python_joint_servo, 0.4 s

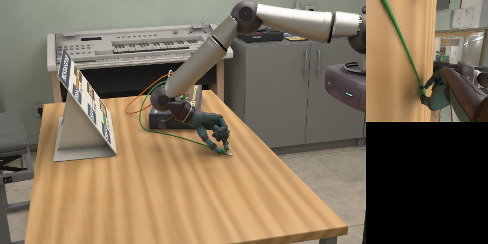R joints 26 83 22 53 -18 104 130, 470 -89 17, -35 64 -68, -88 -48 0, 8, tips 15 31 124, 15 63 125, 7 43 74, -10 40 66, -21 39 59. Torso joints 762. Base. Camera 872 1288 615, -19 -92 -34, -98 21 -3
arm.servo_j([0.446, 1.442, 0.385, 0.933, -0.311, 1.820, 2.264])
arm.gripper.move(0.008)
arm.move_thumb(0.015, 0.031, 0.124)
arm.move_index(0.015, 0.063, 0.125)
arm.move_middle(0.007, 0.043, 0.074)
arm.move_ring(-0.010, 0.040, 0.066)
arm.move_little(-0.021, 0.039, 0.059)
torso.move(0.762)
base.move(0.000, 0.000, 0.000)

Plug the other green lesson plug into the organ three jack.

arm.servo_j([0.444, 1.457, 0.380, 0.919, -0.310, 1.818, 2.264])
arm.gripper.move(0.010)
arm.move_thumb(0.015, 0.029, 0.125)
arm.move_index(0.015, 0.065, 0.126)
arm.move_middle(0.007, 0.043, 0.075)
arm.move_ring(-0.010, 0.040, 0.065)
